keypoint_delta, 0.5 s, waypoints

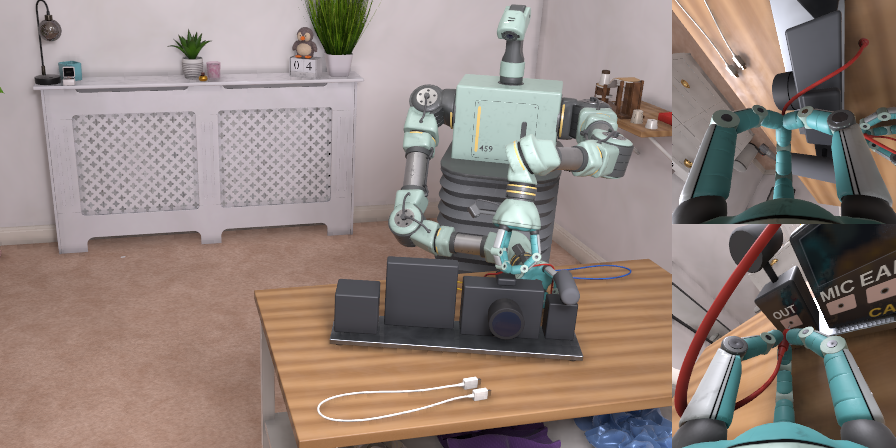R 495 799 1587, 21 12 -97, -48 88 1, 7, tips 0 -10 146, 10 6 146, -10 7 145. L 366 684 1495, -12 94 -32, -18 30 94, 0, tips 0 6 133, 7 -5 133, -7 -5 134. Base. Camera 854, 1 36 93, 100 -2 0

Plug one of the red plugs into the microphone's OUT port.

R499503486495500500501488500t500514492i483491489m517490489 L500508502498504512502496488t500484486i478513478m521513478 B500500500
